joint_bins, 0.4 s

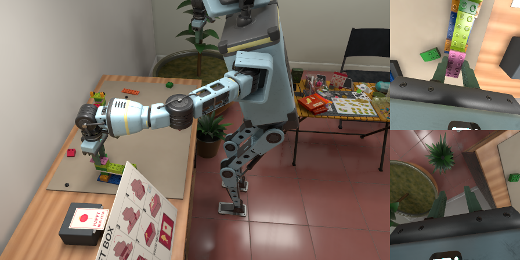R joints 112 70 -71 134 104 -104 77, 337 -297 202, 0 0 -100, 19 98 0, 39. L joints 111 55 -87 43 88 -90 -14, 562 600 114, 1 0 -100, 2 100 0, 31. Torso joints 445. Base. Camera 78 1271 963, 13 -72 -68, -98 -18 1

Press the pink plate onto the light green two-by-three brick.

128 127 128 127 128 128 128 91 124 126 129 124 128 131 126 47 128 128 128 128
